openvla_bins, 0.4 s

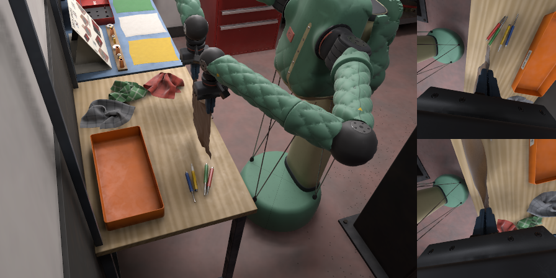R -54 -250 1440, -5 70 72, -95 19 -25, 2. L 4 -107 1320, -5 69 72, -95 19 -24, 2. Base. Camera 2011, 5 -69 -72

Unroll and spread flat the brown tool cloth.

144 109 147 128 128 128 3 145 110 147 128 128 128 1 128 128 128
